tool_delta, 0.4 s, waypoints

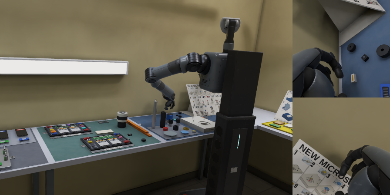R 536 265 2186, 0 100 -1, -54 1 84, 16, tips 17 24 108, 26 69 109, 6 44 75, -13 40 67. L 232 534 2067, -12 98 16, -61 5 -79, 16, tips 17 -24 107, 26 -69 109, 6 -44 75, -13 -40 67. Base. Camera 588, 2 21 98, 100 -8 0

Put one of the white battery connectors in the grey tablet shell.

R500500500500500500499t500500500i500500500m500500500r500500500 L506463525503500515499t500500500i499500500m500500500r500500500 B500500500
